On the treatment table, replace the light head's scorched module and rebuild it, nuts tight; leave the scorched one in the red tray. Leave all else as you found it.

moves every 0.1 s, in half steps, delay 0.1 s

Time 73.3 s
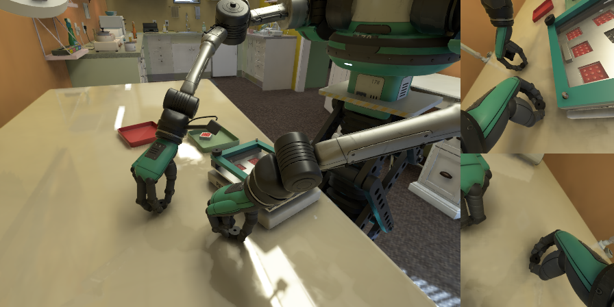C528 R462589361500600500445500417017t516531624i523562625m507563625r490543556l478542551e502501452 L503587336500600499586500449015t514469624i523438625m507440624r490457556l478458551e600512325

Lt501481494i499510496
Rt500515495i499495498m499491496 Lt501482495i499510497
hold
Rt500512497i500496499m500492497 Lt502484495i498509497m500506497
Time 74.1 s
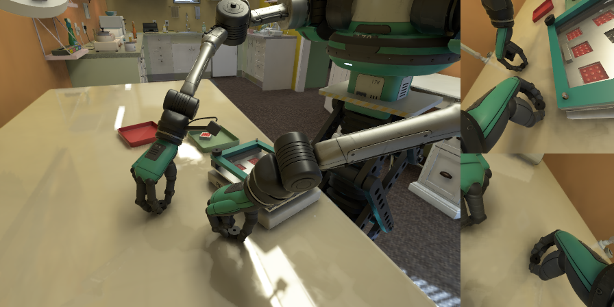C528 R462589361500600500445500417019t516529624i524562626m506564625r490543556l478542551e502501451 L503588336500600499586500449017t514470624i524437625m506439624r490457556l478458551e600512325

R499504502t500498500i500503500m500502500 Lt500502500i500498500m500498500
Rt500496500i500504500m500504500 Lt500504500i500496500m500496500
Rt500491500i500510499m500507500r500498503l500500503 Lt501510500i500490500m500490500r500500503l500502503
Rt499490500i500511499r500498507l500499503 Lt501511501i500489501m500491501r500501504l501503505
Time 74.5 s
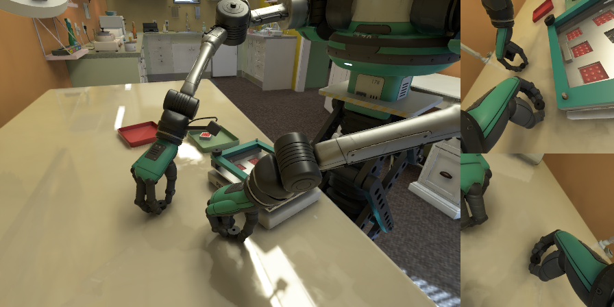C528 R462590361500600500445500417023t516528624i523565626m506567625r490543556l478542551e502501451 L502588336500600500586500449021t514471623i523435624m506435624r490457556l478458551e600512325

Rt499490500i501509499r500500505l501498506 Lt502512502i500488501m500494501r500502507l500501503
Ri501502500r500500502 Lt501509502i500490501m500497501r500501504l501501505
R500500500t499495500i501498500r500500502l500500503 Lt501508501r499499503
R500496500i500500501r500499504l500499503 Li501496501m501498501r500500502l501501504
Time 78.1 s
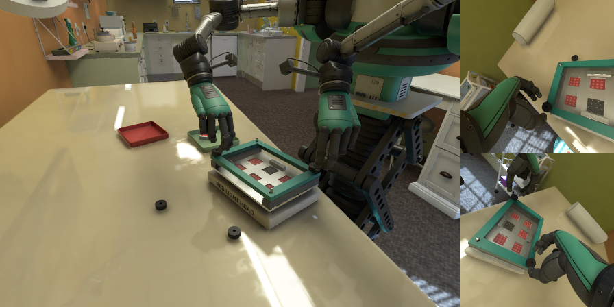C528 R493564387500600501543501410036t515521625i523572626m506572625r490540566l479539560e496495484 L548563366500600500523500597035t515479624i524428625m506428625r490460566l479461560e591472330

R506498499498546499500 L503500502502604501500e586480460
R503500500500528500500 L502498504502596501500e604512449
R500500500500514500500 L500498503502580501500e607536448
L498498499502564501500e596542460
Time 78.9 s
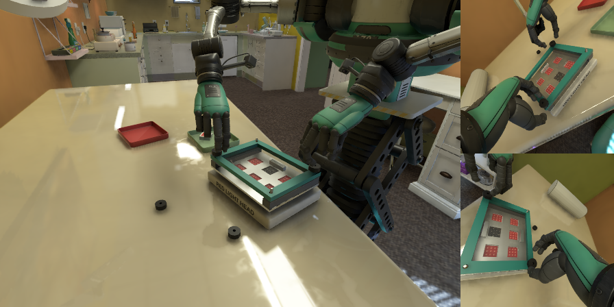C528 R494564387500600500514500401036t515521625i523572626m506572625r490540566l479539560e497490489 L549563366500600499596500528035t515479624i524428625m506428625r490460566l479461560e623476316

hold
hold
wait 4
L501502498
hold
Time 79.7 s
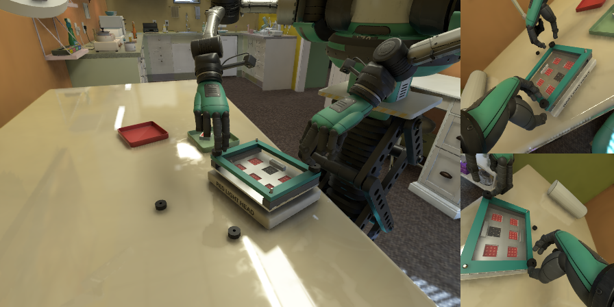C528 R494564387500600500514500401036t515521625i523572626m506572625r490540566l479539560e497490489 L549563366500600500596500527035t515479624i524428625m506428625r490460566l479461560e625477316

L500500500
hold
hold
R499502502 L497502500
R497506500 L494504501e493506500
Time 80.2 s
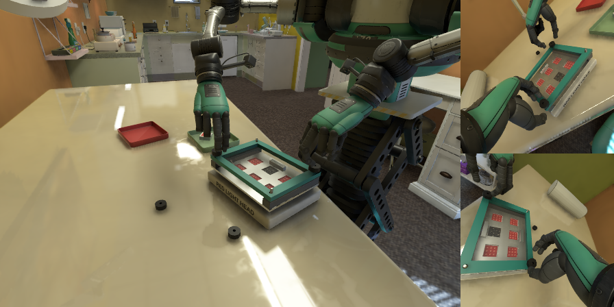C528 R494564387500600500514500401036t515521625i523572626m506572625r490540566l479539560e497490489 L549563366500600500596500527035t515479624i524428625m506428625r490460566l479461560e625477316

R493512500 L492510501e492518497
R490516500 L492514501e494524498
R492522501 L492518501e492522497
R494518498 L493516500e493522500
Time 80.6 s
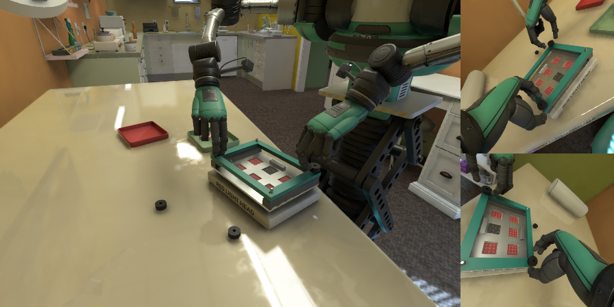C528 R492567387500600500514500401036t515521625i523572626m506572625r490540566l479539560e497491489 L547566366500600500596500527035t515479624i524428625m506428625r490460566l479461560e623480315

R498514499 L497512500e498520499
R500508500 L500508500e504520498
R500502500 Le507514497
hold
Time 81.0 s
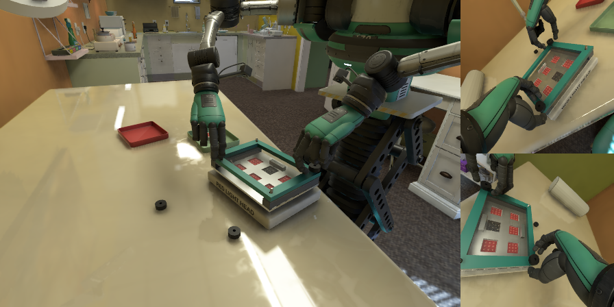C528 R492570387500600500514500401036t515521625i523572626m506572625r490540566l479539560e497492488 L546568366500600500596500527035t515479624i524428625m506428625r490460566l479461560e623485315

hold
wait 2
R502500501500498500500t500505500i500495500m500496500 L500500500500498500500t500496500i500504500m500504500
R502500501500496500500t500506500i500494500m500490500 L500500500500496500500t500491500i500509500m500510500
R499500502500494500500t500506500i500494500m500495500 L500500500500494500500t500497500i500501500m500502500
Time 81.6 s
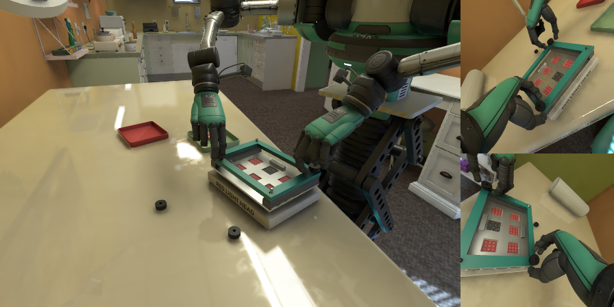C528 R492570387500600500515500401032t515524625i523570626m506570625r490540566l479539560e497492488 L546568366500600500596500528032t515477624i524430625m506430625r490460566l479461560e623486315

R499500502500490500500t500505500i500493500m500494500 L500500500500490500500t501489498i499505499m500505498r500500498l500500498
R500500500500484500500t500505500m500497500 L500500500500484500500t500501500i500504500m500504500r499500500l501500500
R501500498500476500500t500506499i500497499m500496499 L500498500500476500500t500494498i500504499m500504499r500500499l500500499
R498500499500460500500t501514495i499494497m499494497r500500497l500500498 L497498500500460500500t501486496i499506498m500506498r500499498l500499498
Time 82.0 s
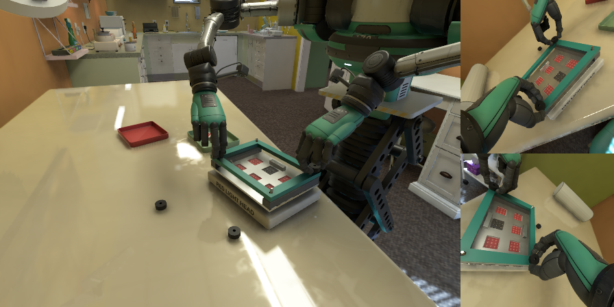C528 R492570387500600500524500403020t515528625i524563626m506563626r490540566l479539560e497494488 L546568366500600500593500537021t515472624i524436625m506437625r490460565l479461559e621486315

R498500499500450500500t502523492i499491496m499491496l501500497 L497500500498448499500t503476492i498510497m499509496r500500497l500500497
R500498497500456500500t501520493r500500497 L498500499498454499500r500500497l501499497
R500498497500468500500t500522492i498490497m500492496r500500497l501501497 L497498498500468500500t505477492i499510497m499509496r500500497
R500498497500482500500r500500497 L497500498500484500500r500500497l501499498
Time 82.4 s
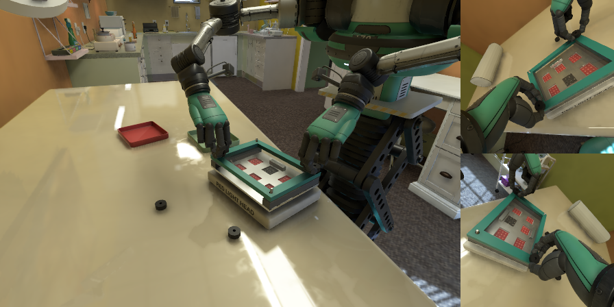C528 R492570387500600500553500415016t517531624i524563625m506561624r490540563l479539557e496498483 L547568366500600500576500565016t513470623i523438625m506439624r490460562l479460556e612489317

Ri498489497l500500498 Lr500500497l500500498
Rr500500497l500500498 Lm500508497l500500498
Lr500499497l500500498
Rt499522492r500501497l500501498
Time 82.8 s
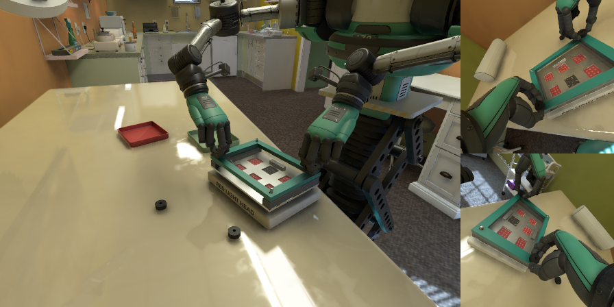C528 R492570387500600500558500418016t517531624i523563625m506561624r490540559l479540554e496499482 L547568366500600500573500568016t513470623i524439624m505440624r490460559l479460553e610490318

Lt506477492l500499498
R500498497500498500500 L497500498500496500500
R500498497500482500500t498522492r500501499l500501498 L497500498500482500500r500499499e477496508
R500498497499462502500 L497500498500460500500
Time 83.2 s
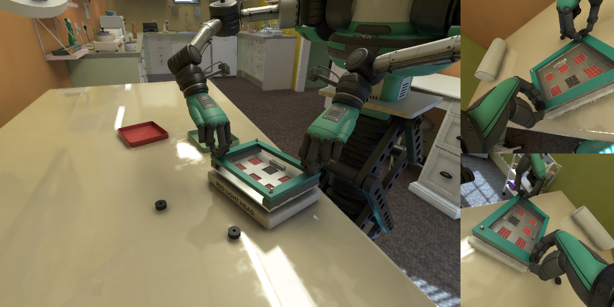C528 R492570387500600500559500419016t516531624i524563625m506561624r490541557l479541552e496499482 L547568366500600500571500570016t513470624i524439624m506440624r490459557l478459551e610490318

R500498497500434503500 L495500497500430500500
R498498496502412501500t499521492i498490496m500492497r499501499 L495500497500404500500t506476492r499499499
R498498496500408500500 L496502495498392499500e417508545
R497498498500414500500 L495502494500390497500e417466552
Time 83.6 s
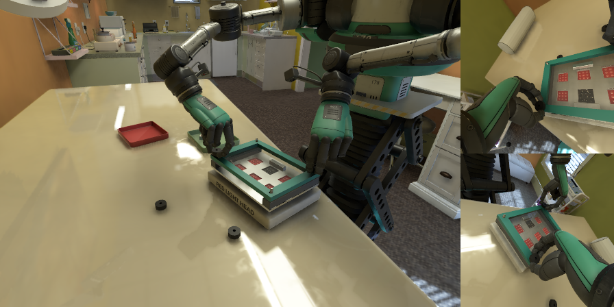C528 R492570387500600500591500460016t515531624i523563625m506561624r490542556l478542551e497501470 L547568366500600501524499597016t514470624i524439624m506440624r490458556l478459551e599495322

R497498498502422501500 L496502492498388496500e431448549
R498498496502426501500 L496502492498386499500e446450545
R498498496500428503500 L496502492498386499500e468480529
R497498498502430504500 L497502490498386499500e490514508
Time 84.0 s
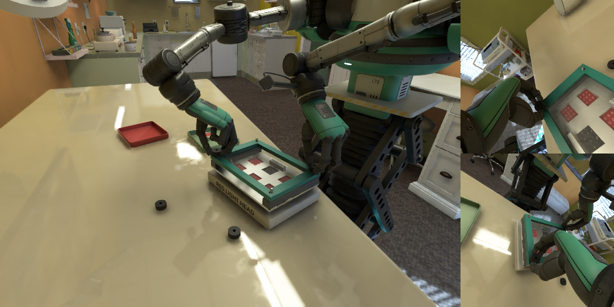C528 R492570387501600499599499516016t514532624i523563625m506562625r490542556l478542551e501502453 L547568367500600500445500584016t513470624i524439624m505440624r490458556l478459551e584486333

R495498497503430502500 L497504490498386499500e503528495
R495498497502432501500i499489496m500490495 L497504490498388499500
R497498498500432503500 L497504490500388500500t508476491l500499500
R497498498500430503500 L497504490499386502500
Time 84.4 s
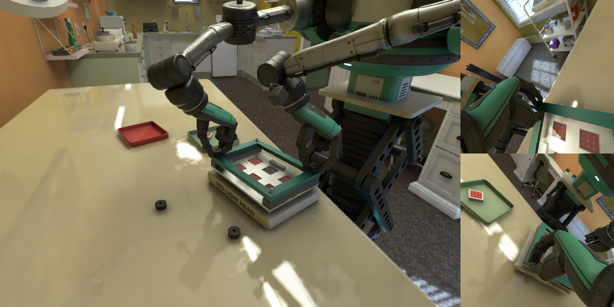C528 R492570387501600499578500562016t513532623i524563625m506563625r490542556l478542551e507501441 L547568367500600500401500517016t512469624i524438624m505439624r490458556l478459551e584490333

R497498498502430504500 L499504492500386500500
R497498498500430503500t504520493m500489496 L500504493500386500500t508478492i498512496m500510495
R496498499502430501500 L500504493500386500500
R496498499502430501500 L500504493500388500500
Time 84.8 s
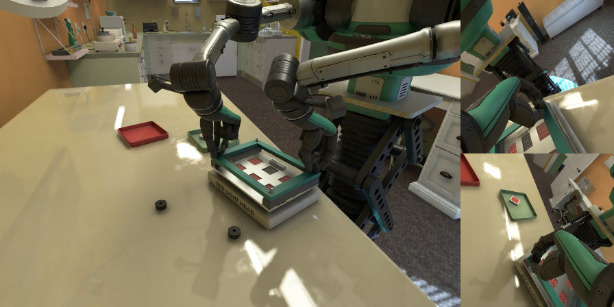C528 R492570387501600499537500593016t512532623i524562624m506563624r490542556l478542551e509499437 L546568367500600500421500438015t514468623i524437625m505438624r490457556l478458551e594494325

R496498499500428503500 L500504493500388500500
R496498499500426503500e491464513 L502502494499386502500
R494498501500416503500 L501502496499386502500
R494500501499406502500t506520493i497490497m500488495 L502502497502388501500t504480493m500509497
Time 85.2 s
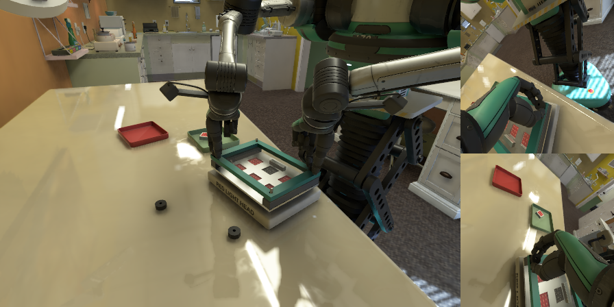C528 R492570387501600500483500598016t512532623i524562624m506563625r490542556l478542551e508494438 L546568366500600499492499400015t516468623i524436625m505439624r490457556l478458551e612495317

R494500501499404502500 L501502498502396501500
R494500501500406500500 L501502498500404500500
R494500501500402500500 L500500500500420500500
R494500501499396502500t504522492m500491496 L500500500500440503500e530476499
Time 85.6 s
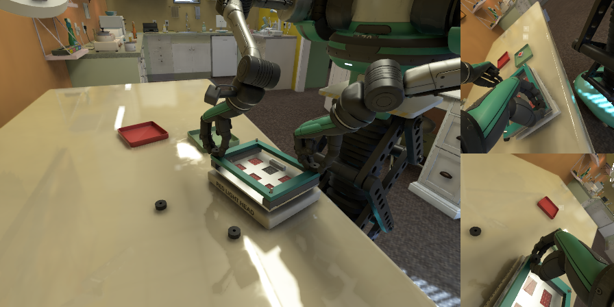C528 R492569387501600501423500563016t514530624i523562624m506561624r490542556l478542551e504486445 L546568366501600499561499421015t517468623i524436625m505439624r490457556l478458551e629492314

R494500501499392502500 L499500502500464503500t502479492i497514495
R496500499500390500500 L499500502502484501500
R497500500498390499500
R497500500498390499500e483496598
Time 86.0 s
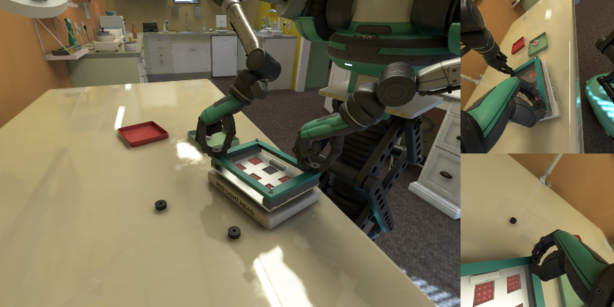C528 R492569387500600501401500488016t515530624i523561624m506561624r490542556l478542551e500478458 L546568366500600500578500437015t517469624i523436625m505440624r490457556l478458551e633489314

R500500500498408499500e486514590
R500500500497434500500e491524569 Lt501478492i499513496
R498500499497460500500
hold
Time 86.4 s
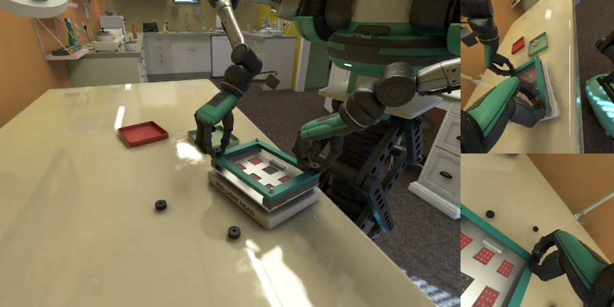C528 R492569387499600501424500435016t516530624i523562625m506560624r490542556l478542551e497479476 L546568366500600500578500437015t516469624i523437625m505440624r490457556l478458551e633489314

hold
Rt500522492i499491497m500493497 Lt500479493i498512496m500507497
R498498499498502499500t500511497i499496499m500497499 Lt500490497i499506498m500503499
R498496499498504499500t500499500i499500500m500499500 L500498500t501500500i500499500m500500501
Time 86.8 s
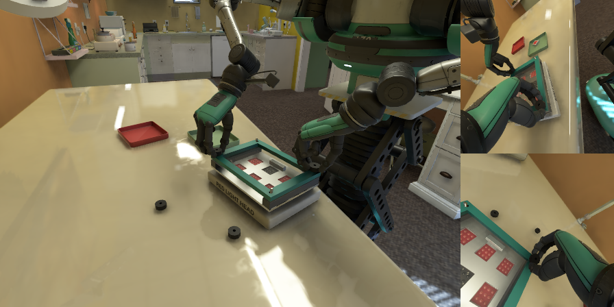C528 R492569387499600501427500432016t516530624i523562625m506560624r490542556l478542551e497480478 L546568366500600500578500437016t516469624i523437625m505440624r490457556l478458551e633489314

R498496499498508499500i500501500m500501500 L500496500t501501500m500499500
R500496500498512499500t500499500i500502500m500502500 L500496500t500501500i500498500m500499500
R502494501498524499500t500499500i500502500m500503500 L500496500t500501500i500498500m500498499
R502494501500542500500t500498500i500503500m500504500 L500494500t500503500i500497500m500497500
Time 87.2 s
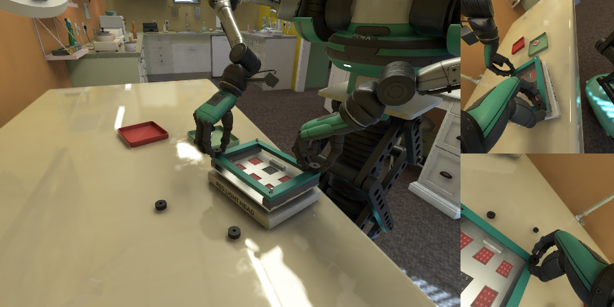C528 R491569387500600500422500437021t516527624i523564625m506562624r490542556l478542551e497480477 L546567366500600500578500437020t516472624i523434625m505438625r490457556l478458551e633489314

R500498500501570498500t500493499i500507500m500508500r500498503l500499501 Lt499508500i500493500m500491500r500502503l500500502
R500500497500594500500t499494500m500508501r500498506l501498505 L500498500500502500500i500495500m501491501r500502506l501502505
R500500497500608500500t499496500i501505500r501498506l500499504 L498500499500518500500t499505500i500496500r500502506l501504505
R500500497502610501500i501503501m501503501r500500503l500499503 L500502497498536499500r500500503l501502505
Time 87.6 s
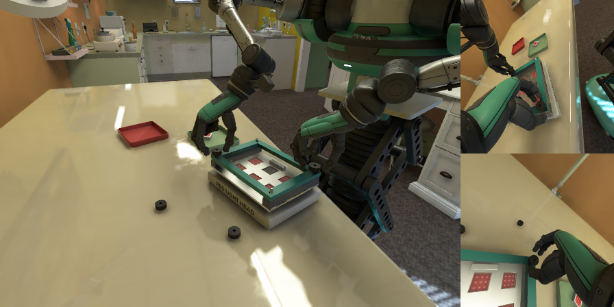C528 R491568387500600499401500489034t516521624i523570625m506570625r490540560l478540554e497483467 L546567366500600500576500435034t515478624i523428625m506429625r490459560l478459554e633489314

R500500500502610501500r500500502l501498503 L500502497498564499500m500499500r500500502l500500503e470522501
R500500500500608500500r500500502l501498503 L500502500500586500500m500499500r500500502l500500502
R500500500500608500500m500501500 L500500500502600501500l500500502
R500502500501608498500r500500502e529520437 L500502500500604500500r500500502
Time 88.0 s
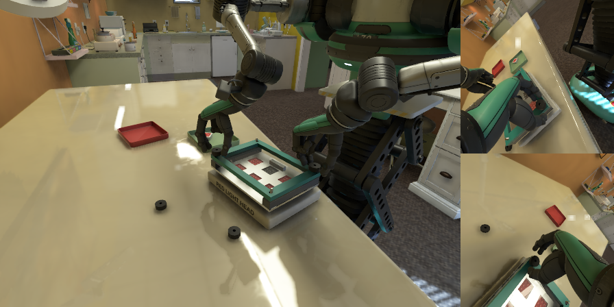C528 R491568387500600499424500565037t515521624i524573626m507572625r490540564l479538557e501489451 L546567366500600500534500406037t515479624i523427625m506428625r490460564l478461558e627493314

R500500500500604500500r500500502l500501501 L498500499500606500500r500500502l501500501
R498496499500596500500r500500502 L498500499500608500500
R500500500500586500500l500501501 L498500499500608500500
R499498502500576500500l500500501 L498500499498606499500
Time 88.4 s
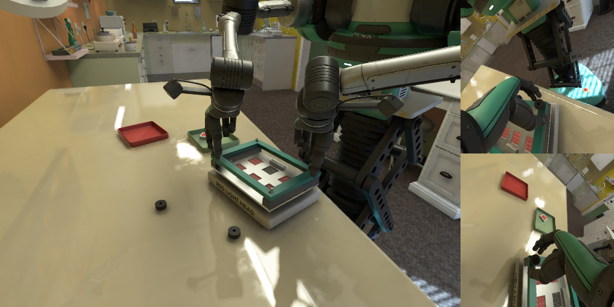C528 R492568387500600500488500599037t515521624i524573626m506573625r490540566l479539559e507495440 L546567366499600501457501410037t515480624i523427625m506427625r490460566l479461560e609496318

R499500502500572500500 L501500498498606499500e421486540
R500500500498570499500 L500500497497606500500
R500498500497570500500 L500500497499606502500
R500498500499570502500 L500500497499608502500
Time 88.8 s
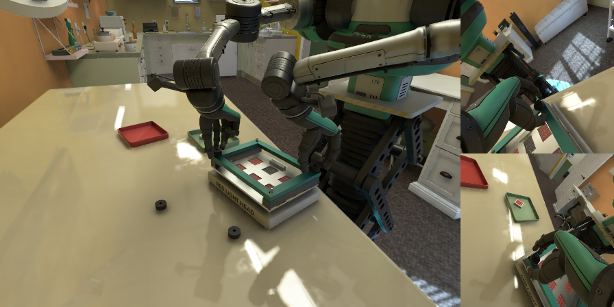C528 R492568387501600500541500591037t515521624i524573626m506573625r490540566l478539559e509499437 L546567366500600501406500466037t515480624i523427625m506427625r490460566l479461560e593494326

R500498500500570500500 L498500499497608500500
R500500500500570500500 L498500499497606500500
R499500502500572500500 L498500499499606502500
R500498500498572499500 L500498500499606502500
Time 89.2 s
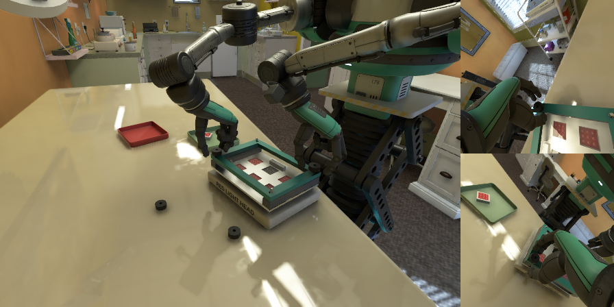C528 R492568387500600500582500558037t515521624i524573626m506573625r490540566l478539559e507502440 L546567366501600501410500543037t515480624i523427625m506427625r490460566l479461560e585492332

R502498501498570499500 L500498500499606502500
R502500501498570499500 L502498501500606500500
R502500501500572500500 L502498501500606500500
R502500501500574500500 L502500501502606501500
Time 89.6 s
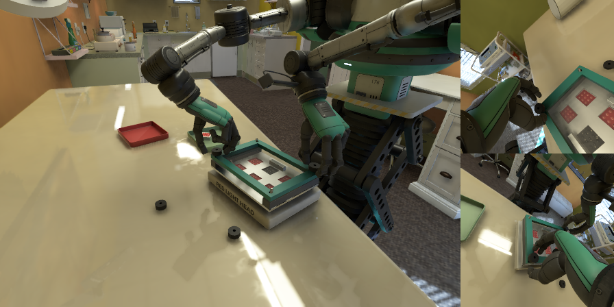C528 R492569387500600500600500508037t515521624i524573626m506573625r490540566l478539559e502504451 L546567366501600500468500595037t515480624i523427625m506427625r490460566l479461560e585485332

R500498500497582500500 L503500502502606501500
R500498500497592500500 L503498502500604500500
R502500501498600499500 L502498504500604500500
R503504502498606499500 L502500504502604501500
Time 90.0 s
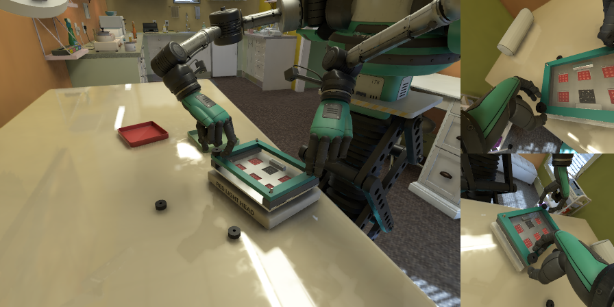C528 R491568387499600500585501447037t515521624i524573626m506573625r490540566l478539559e498505470 L546567366501600500544500590037t515480624i523427625m506427625r490460566l479461560e593477327

R503504502498600499500 L502502504502598501500e594496456
R503502500498592499500 L502500501502588501500e612534451
R503502500498578499500 L501502498500572503500e605550459
R504500498497554500500 L500502497500550503500e576542475
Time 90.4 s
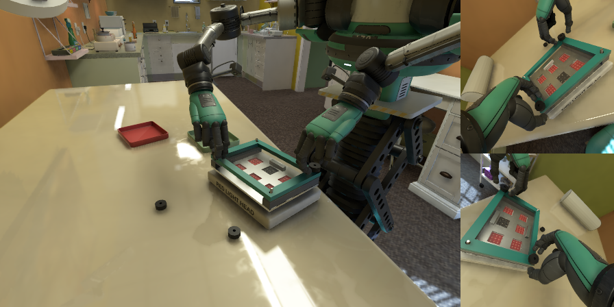C528 R491569387500600501528501404037t515521624i524573626m506573625r490540566l478539559e497502487 L546567366501600500592499540037t515480624i523427625m506427625r490460566l479461560e612476319

R504500498498536499500e506514516 L497502498502536501500e551528487
R502502501500524500500e510540514 L497502498502522501500
R498502503500512500500
hold
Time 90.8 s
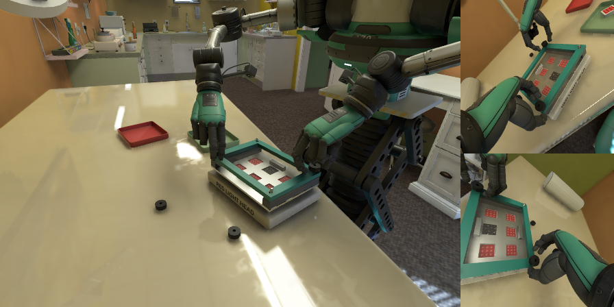C528 R492569387500600500504500400037t515521624i524573626m506573625r490540566l478539559e498504492 L546568366500600500599500517037t515480624i523427625m506427625r490460566l479461560e624482315

L500500500500500500500
hold
Ri500498500m500499500 Li500499500
Rt500506500i500493500m500494500 L500500500500498500500t500495500i500505500m500506500e504508498
R500498500500496500500t500511500m500489500 L500500500500496500500t500489500i500511500m500511500e508514496
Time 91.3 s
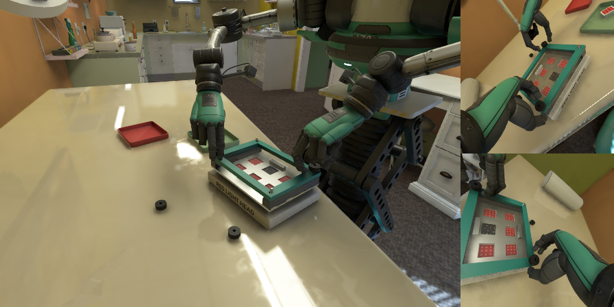C528 R492570387500600500503500400037t515521624i524572626m506572625r490540566l478539559e499505493 L546568366500600500599500517037t515479624i523427625m506427625r490460566l479461560e624482315

R499498502500494500500i500493499m500495500 L502500501500494500500t500492500i500508500m500507500e504516498
R499500502500492500500t500504500i500494500m500495500 L500498500500492500500t500494499i500502500m500503499l500500499e501514498
R499500502500482500500t500502499i499497499m500499499 L500498500500482500500t501486496i499504498m500505497r500500497l500500497e494514498
R499500502500468500500t501510497i499495499m500495498r500500498l501501498 L498500499500470500500t502480493i499507497m500508496
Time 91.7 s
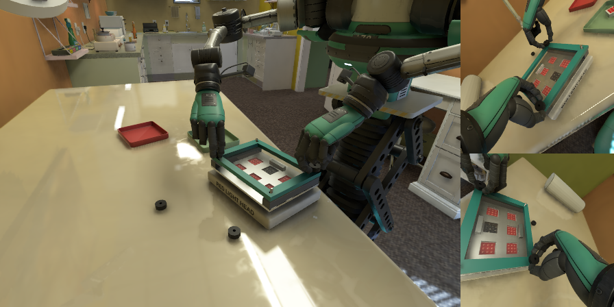C528 R492570387500600500509500400021t515528625i524563626m506564625r490540566l478539559e499505492 L546568366500600500597500523021t515472624i523435625m506436625r490460566l479461559e625486315

R497500500502444501500t501518494i498491497m499492496r500500497 L497498498500448500500t503479493i499508498m500508497r500500497l501500497
R497500500502420501500t501517495i499492497m499493497l501501497 L496498499500424500500t503479493i499508498r500500497l501499498
R496500499500404500500t501517494i499490497m499492497r500500497 L494500498498408499500t503478492i499510497m499508497l501499498e400514525
R497500498500396500500t501519493i498489496m500491496r500500497l500500498 L493500495498400499500t503477492m499509497r500500497l500500498
